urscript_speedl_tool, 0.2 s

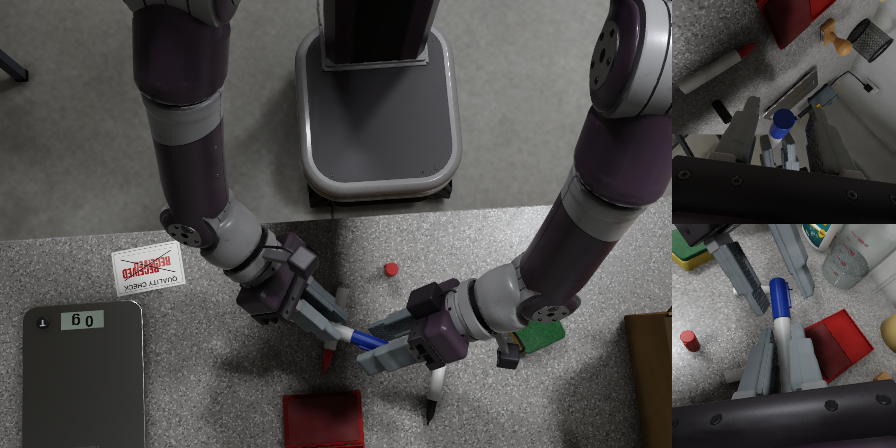R -6 823 6, 63 58 -53, -33 -41 -85, 16. L 51 830 -22, -76 58 -30, -28 -71 -65, 46. Camera 968, 0 99 16, 100 0 0

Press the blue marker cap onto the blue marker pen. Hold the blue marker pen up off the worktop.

speedl(in_tool([-0.009, 0.001, -0.001, 0.00, 0.00, 0.00]), a=5) # right
rq_move(255) # right
speedl(in_tool([0.006, 0.000, -0.011, 0.00, 0.00, 0.00]), a=5) # left
rq_move(129) # left
